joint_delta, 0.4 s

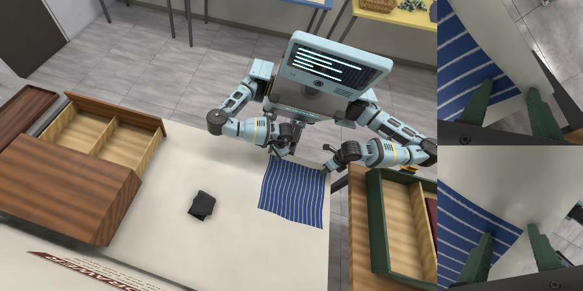R joints 124 26 -86 128 90 -92 -32, 366 -58 15, 2 2 -100, -72 -69 -3, 44. L joints 138 59 -102 141 -88 83 -55, 363 221 13, 3 -3 -100, -70 71 -4, 43. Torso joints 276. Base. Camera 953 -218 969, -49 -12 -86, -31 95 5

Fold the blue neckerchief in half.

R497500497499495502493500 L494500497499492497500499 B500500500
